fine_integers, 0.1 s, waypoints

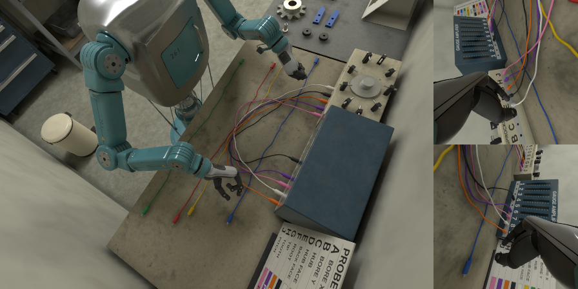R 540 -359 97, 54 -47 -70, 62 78 -4, 11, tips 15 29 124, 15 65 125, 7 44 74. L 546 193 96, 59 46 -67, -60 80 3, 11, tips 15 -29 125, 15 -65 126, 6 -44 74. Base. Camera 637 -437 821, -30 26 -92, 85 51 -13
53998,-35860,9677,7614,22464,-3803,1091,1542,2858,12415,1535,6519,12550,660,4379,7416,54623,19336,9605,-7199,22136,3586,1062,1541,-2869,12469,1526,-6498,12553,619,-4364,7433,0,0,0

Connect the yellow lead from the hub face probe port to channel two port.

48857,-38954,9677,11213,21186,-4955,1132,1546,2823,12418,1528,6582,12510,656,4388,7430,50331,22589,9605,-10749,21031,4821,1182,1562,-2793,12468,1506,-6479,12577,611,-4359,7437,-1,-7,-2
